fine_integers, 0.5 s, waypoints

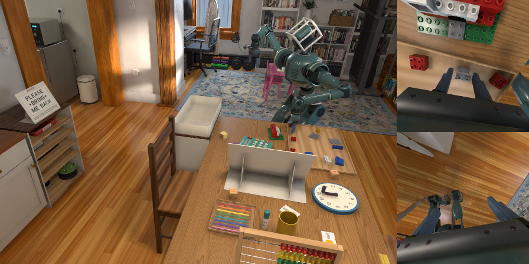R 321 -266 1054, 0 0 -100, 0 -100 0, 110. L 362 435 781, -1 0 -100, -51 -86 0, 45. Base. Camera 1613 1900 1768, -30 -82 -49, -94 34 1
32058,-26599,105438,-31415,3,-5,11000,36163,43512,78098,-30286,8316,124,4478,0,0,0

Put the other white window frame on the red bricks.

32054,-26599,105436,-31415,3,-3,11000,36163,43502,78127,-30282,8315,132,1978,20,13,-1
